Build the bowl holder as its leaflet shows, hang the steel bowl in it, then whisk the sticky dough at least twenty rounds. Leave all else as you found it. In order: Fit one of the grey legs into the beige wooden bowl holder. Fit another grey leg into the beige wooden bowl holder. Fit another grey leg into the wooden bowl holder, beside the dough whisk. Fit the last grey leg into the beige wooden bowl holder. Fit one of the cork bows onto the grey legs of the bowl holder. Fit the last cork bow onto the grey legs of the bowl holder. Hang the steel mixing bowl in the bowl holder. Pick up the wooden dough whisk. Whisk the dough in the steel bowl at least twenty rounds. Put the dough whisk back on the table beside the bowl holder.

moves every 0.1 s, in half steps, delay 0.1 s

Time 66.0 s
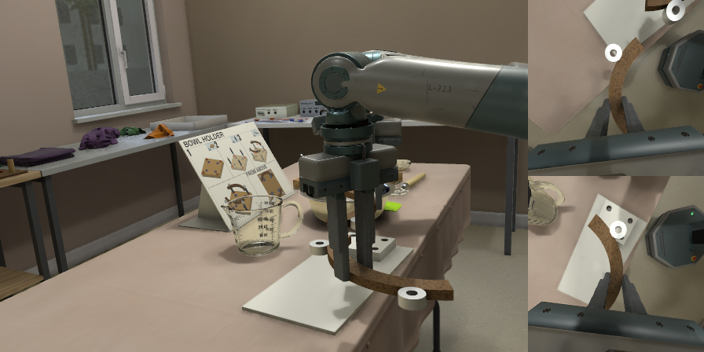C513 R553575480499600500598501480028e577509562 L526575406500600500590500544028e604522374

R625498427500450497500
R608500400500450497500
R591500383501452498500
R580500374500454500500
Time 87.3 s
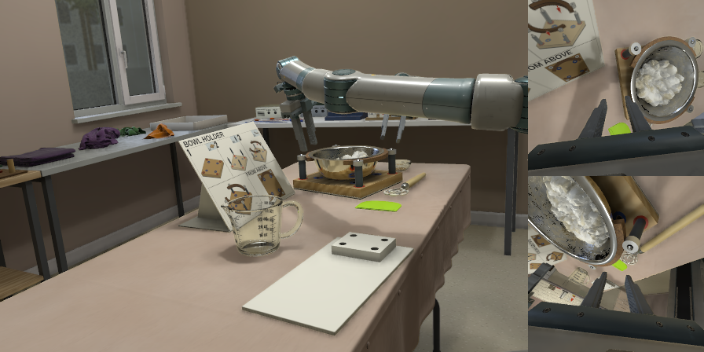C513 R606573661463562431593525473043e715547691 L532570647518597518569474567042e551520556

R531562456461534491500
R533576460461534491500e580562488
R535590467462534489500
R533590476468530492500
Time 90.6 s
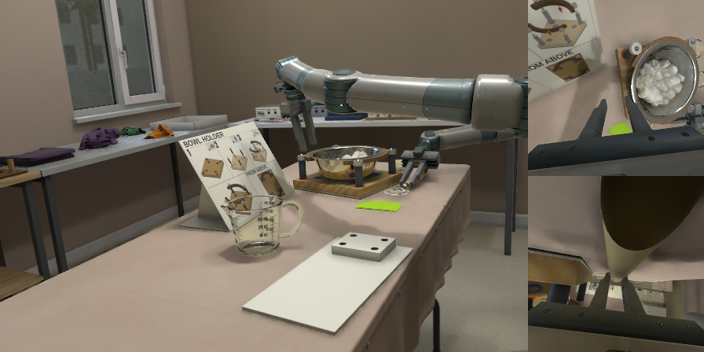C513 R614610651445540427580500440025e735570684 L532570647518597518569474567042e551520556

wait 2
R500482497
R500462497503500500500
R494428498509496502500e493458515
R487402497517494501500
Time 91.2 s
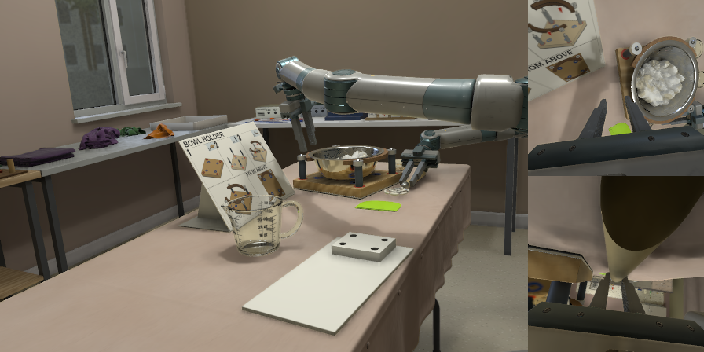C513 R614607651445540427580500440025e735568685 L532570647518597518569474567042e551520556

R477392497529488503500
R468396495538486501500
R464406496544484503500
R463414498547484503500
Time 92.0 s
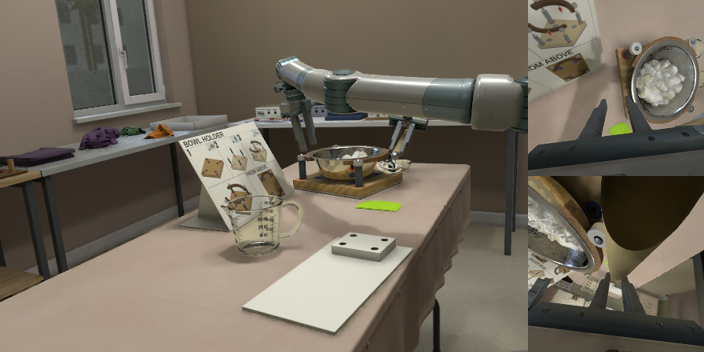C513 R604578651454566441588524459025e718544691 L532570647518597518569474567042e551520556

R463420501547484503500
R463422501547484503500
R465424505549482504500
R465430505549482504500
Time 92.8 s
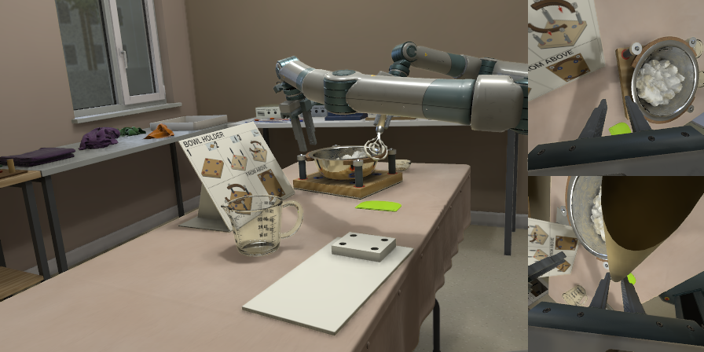C513 R593556653459588474591540494025e699518688 L532570647518597518569474567042e551520556

R473456514546482504500
R474460515547484503500
R476464516549484504500
R478468518549484504500 L503498497
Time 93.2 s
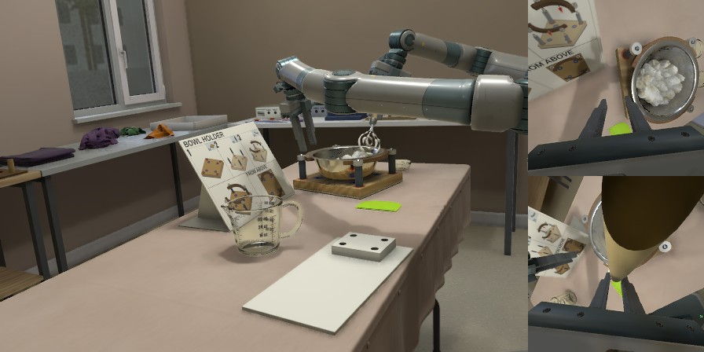C513 R588549656459591494590541513025e692510685 L532570647518597518569474567042e551520556

R479474519547482503500
R481478520547482503500e477464484
R482486522547482503500e483468486
R484488523546484504500
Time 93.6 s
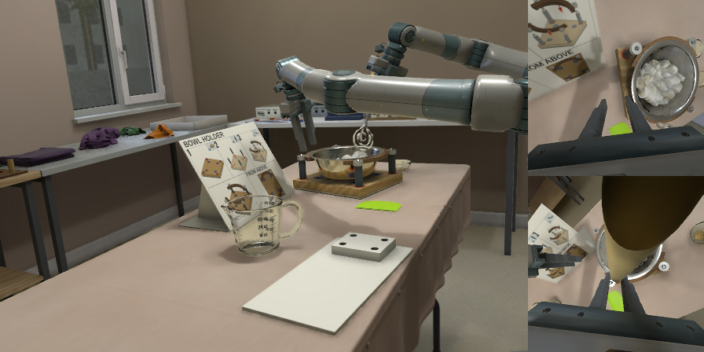C513 R584545659457589514587537533025e689503682 L532570646518597518569474567042e551520556

R485494524546484504500
R485498524546484504500
R487504525547482503500
R490508525547482503500
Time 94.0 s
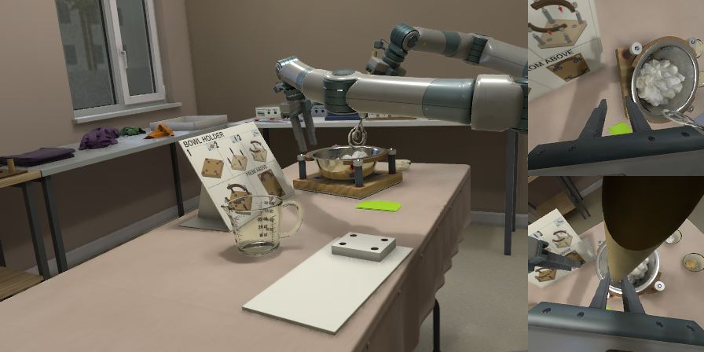C513 R582545663453582532583528549025e687500681 L532570646518597518569474567042e551520556

R490510525547482503500
R488514527547484503500
R484522523547482503500
R479532519546484504500
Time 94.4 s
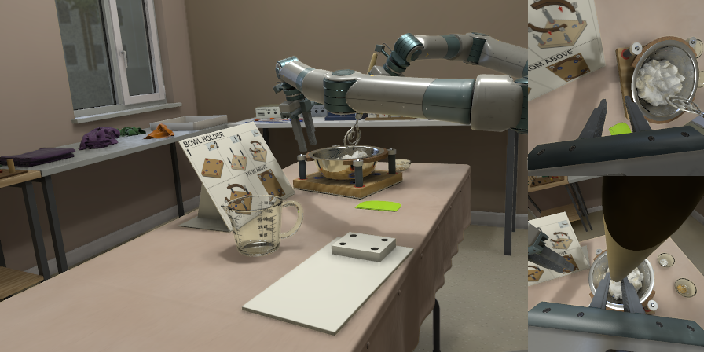C513 R579547668448571547577514563025e686501681 L532570646518597518569474567042e551520556

R465550508539486503500
R454564496529490503500
R453564487517494501500
R462552484
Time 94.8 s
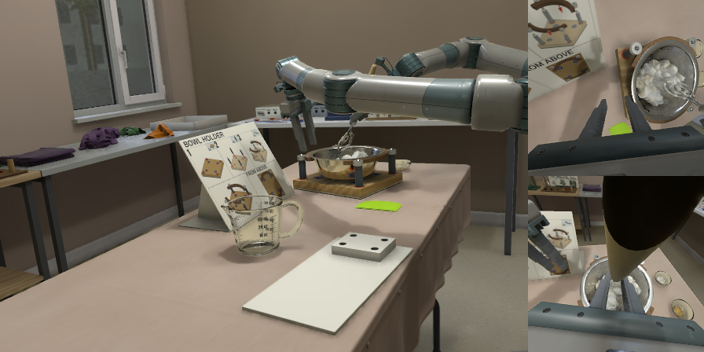C513 R574555669443560557572501570025e679506679 L532570646518597518569474567042e551520556

R479530488
R491512492
hold
hold
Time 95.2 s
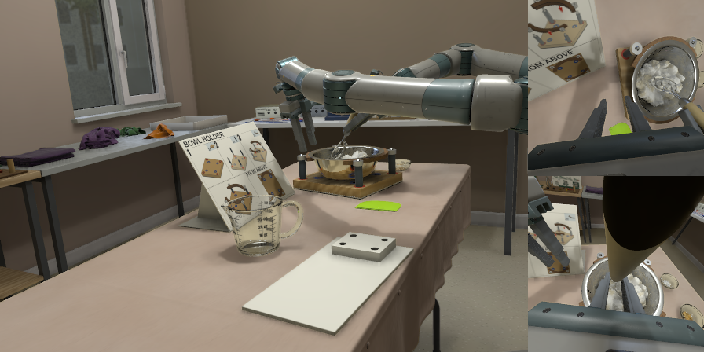C513 R570561668443558558571500570025e676509678 L532570646518597518569474567042e551520556

hold
R500516516500498500500
R500534534498498499500
R511542556
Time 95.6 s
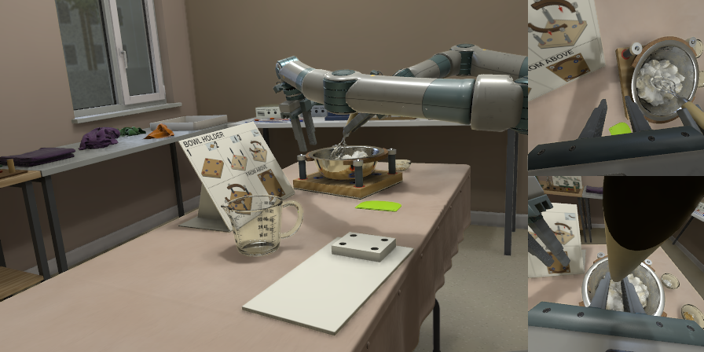C513 R569563669443558558571500571025e676510679 L532570646518597518569474567042e551520556

R526536566
R562520559
R596504541500500500500
R616494495
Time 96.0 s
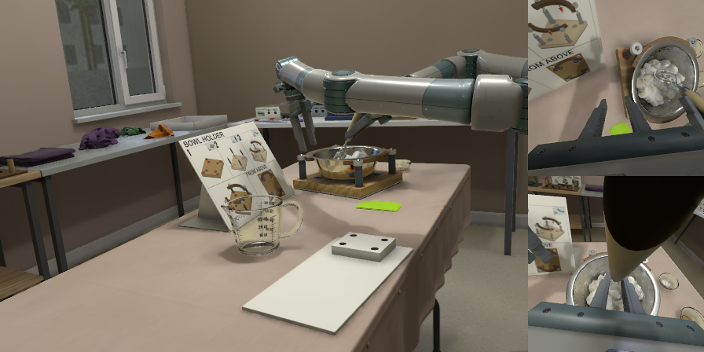C513 R576567679441558557570501571025e687514684 L532570646518597518569474567042e551520556

R613488445
R573494405
R525504385e431484474
R462516401e391492459
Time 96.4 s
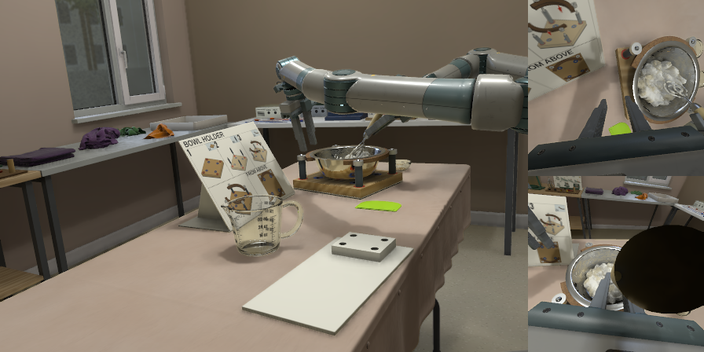C513 R590566668440556557570501572024e691513686 L532570647518597518569474567042e551520556

R415520433
R393516492
R392508546
R430500590
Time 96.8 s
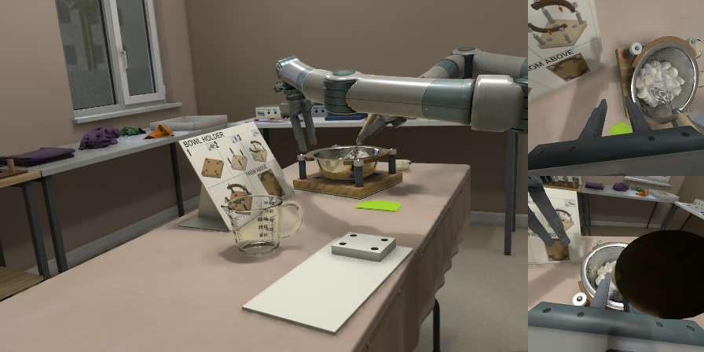C513 R575569663444559558571499570024e676513679 L532570646518597518569474567042e551520556

R480494613
R543488598
R587486567
R613486508
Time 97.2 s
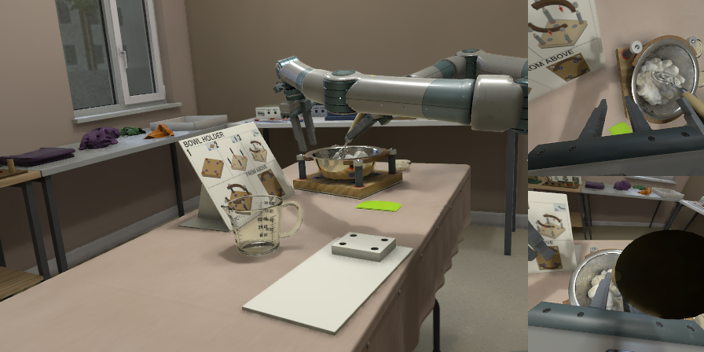C513 R576568678441559555569502572024e688514684 L532570646518597518569474567042e551520556

R612484452
R570488402
R523502384e432486475
R462514401e394496462
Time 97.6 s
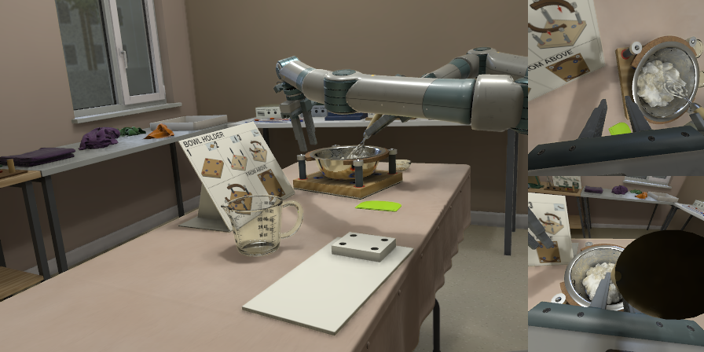C513 R589566668441557557570501572024e691513685 L532570646518597518569474567042e551520556

R417520434e389504458
R393518492e420512468
R394510547e459516484
R431500593
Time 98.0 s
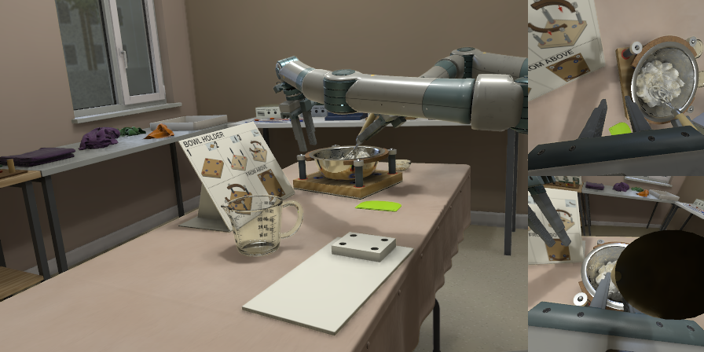C513 R575569663444559558571499570024e676513679 L532570646518597518569474567042e551520556

R480494613
R543488598
R590486564
R614486506
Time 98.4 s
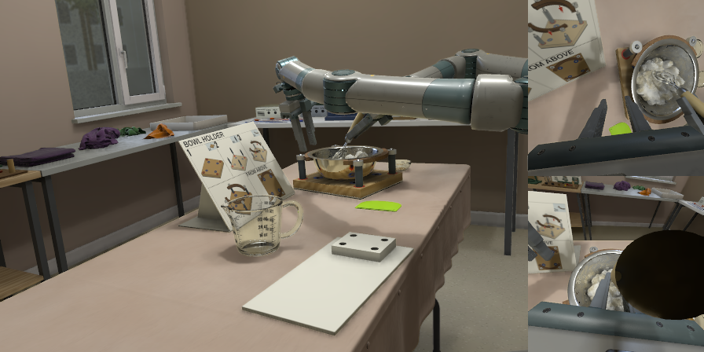C513 R576568678441559556569502572024e687514684 L532570646518597518569474567042e551520556

R613486451
R572490404
R523502384
R461512400e395492460
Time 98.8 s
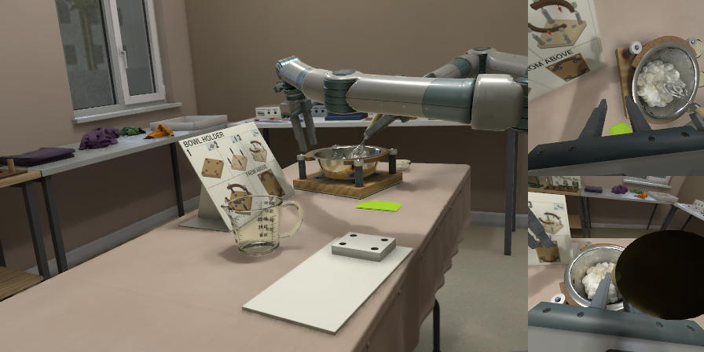C513 R590566668441557557570501571024e691512685 L532570646518597518569474567042e551520556

R416520436e391502456
R391518493
R394510547
R432500592
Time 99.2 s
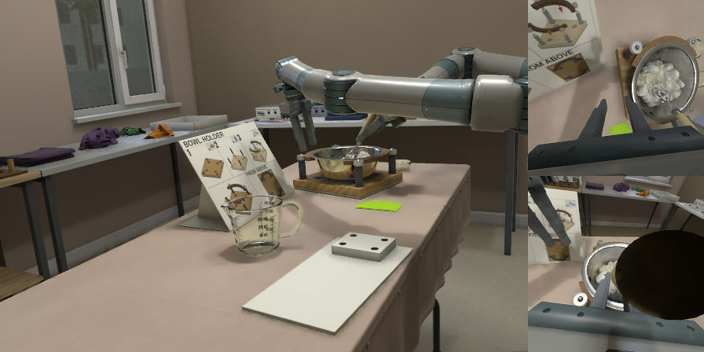C513 R575569663444559558571499570024e676512679 L532570646518597518569474567042e551520556

R481494611
R543488598
R590486564
R613486505
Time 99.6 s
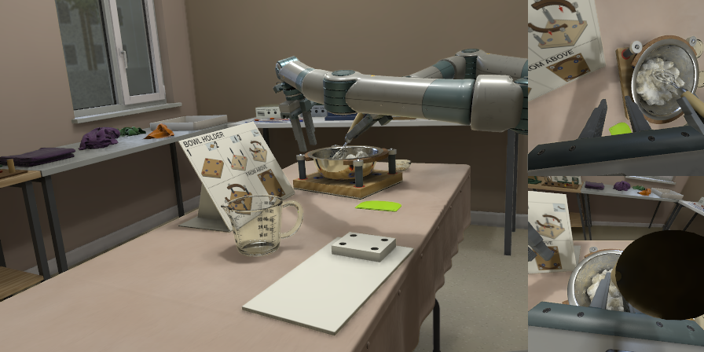C513 R576568678441559556569501572024e687514684 L532570646518597518569474567042e551520556

R613484451
R572490404
R523502384
R461512400
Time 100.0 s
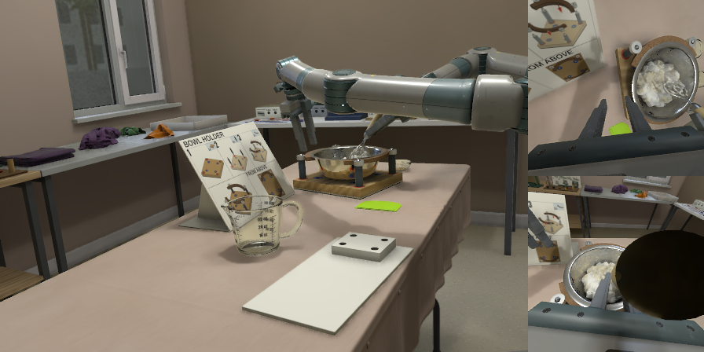C513 R590566668441557557570501571024e691512685 L532570646518597518569474567042e551520556

R414520434e389506458
R390518492e419506467
R394510547e457514483
R432500592e515512510
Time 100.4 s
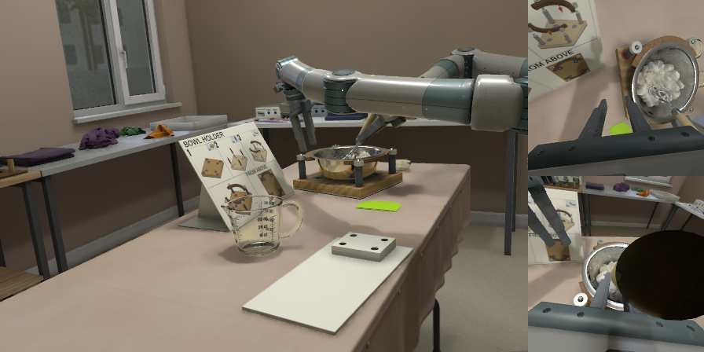C513 R575569663444559558571499570024e676513679 L532570646518597518569474567042e551520556

R475494612
R503492591
hold
hold
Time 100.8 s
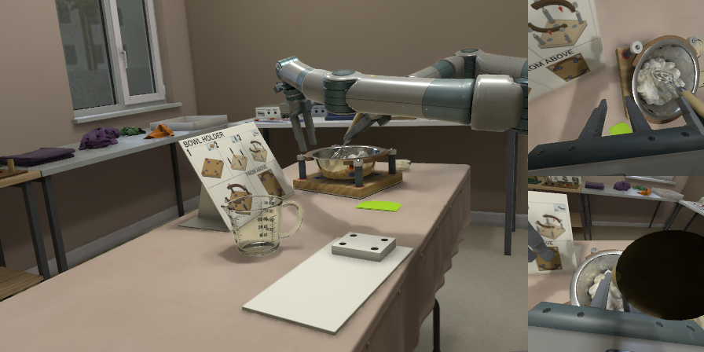C513 R572569677441559555569501572024e683514683 L532570646518597518569474567042e551520556

R504498508
hold
hold
R545498511
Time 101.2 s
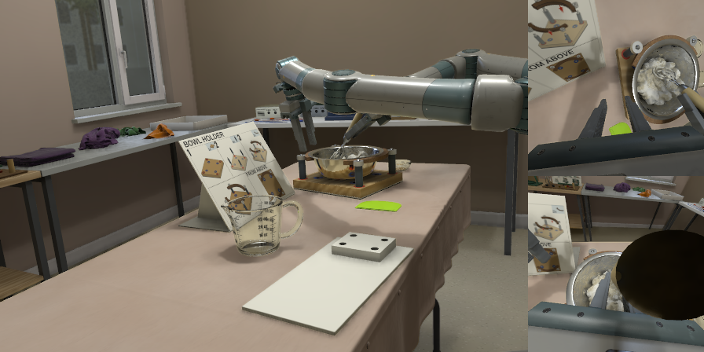C513 R572568678441559556570501572024e683514683 L532570646518597518569474567042e551520556

R585494513
R615488486
R613482445
R573488402
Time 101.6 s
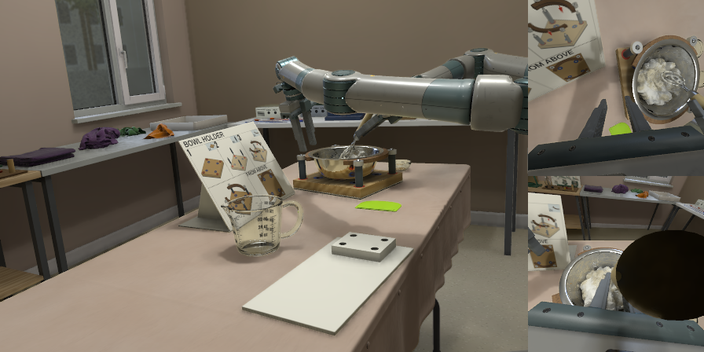C513 R586567677441558556570501572024e694513686 L532570647518597518569474567042e551520556

R522496383
R459510399
R414518434
R391518493
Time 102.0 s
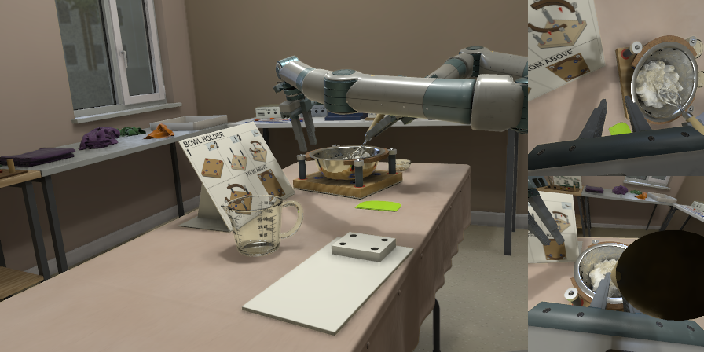C513 R584567661442557558571499571024e681512682 L532570646518597518569474567042e551520556

R394512547
R432502592
R482494612
R545490599e590500538
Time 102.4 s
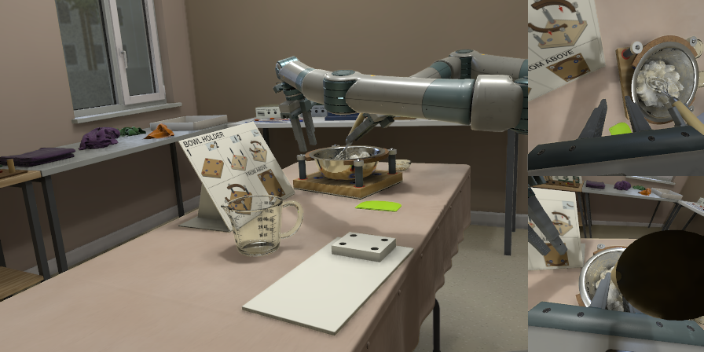C513 R571569671443560556570500571024e679514681 L532570646518597518569474567042e551520556

R591490565
R614486503
R612482450
R572488404
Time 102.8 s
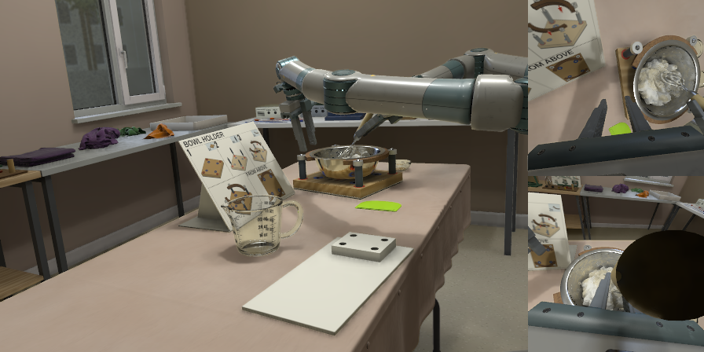C513 R586567676441558556570501572024e694513686 L532570647518597518569474567042e551520556

R519496386
R458508400
R414516434
R391516493
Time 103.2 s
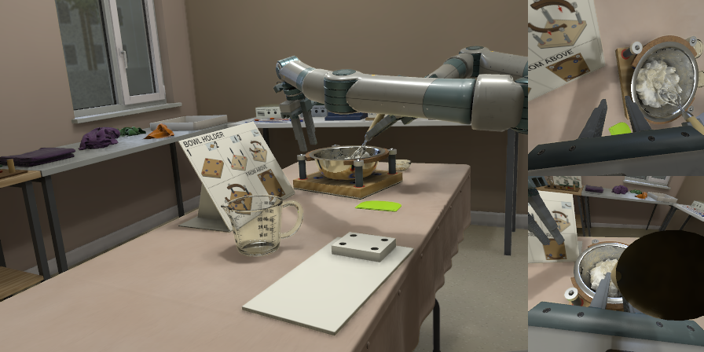C513 R584567662443557558571499571024e681512682 L532570646518597518569474567042e551520556

R394512547
R432502592
R482496612
R545492597
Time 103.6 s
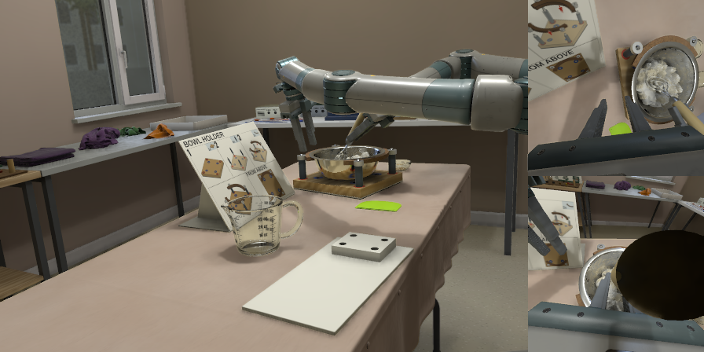C513 R571569672443560556570500571024e679514681 L532570646518597518569474567042e551520556

R591490562e603496538
R612486502
R612482450
R572488404
